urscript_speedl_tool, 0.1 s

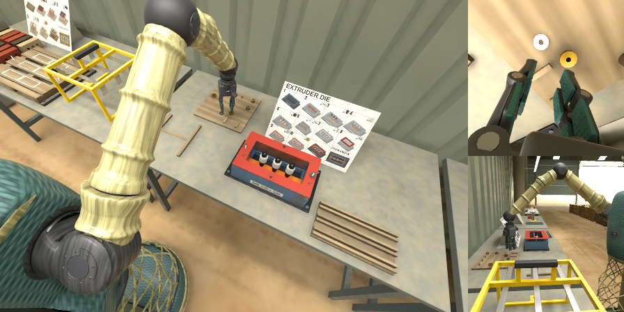R 1 769 846, 0 100 0, 98 0 18, 35. Base. Camera 863, 4 82 57, 100 -5 0

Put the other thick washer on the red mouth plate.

speedl(in_tool([0.099, -0.067, 0.048, -0.01, 0.00, 0.14]), a=5)
rq_move(174)
set_base([0.000, 0.000, 0.00])
